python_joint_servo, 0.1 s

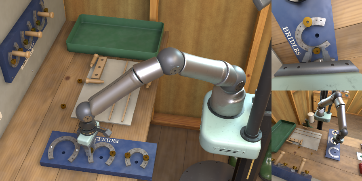R joints -40 50 -12 75 11 56 34, 574 339 54, 0 0 -100, 15 99 0, 33. Torso joints 522. Base. Camera 193 1322 1373, 14 -71 -69, -98 -19 0
arm.servo_j([-0.692, 0.875, -0.214, 1.306, 0.197, 0.979, 0.598])
arm.gripper.move(0.033)
torso.move(0.522)
base.move(0.000, 0.000, 0.000)

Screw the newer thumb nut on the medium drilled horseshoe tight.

arm.servo_j([-0.628, 0.869, -0.106, 1.303, 0.099, 0.973, 0.213])
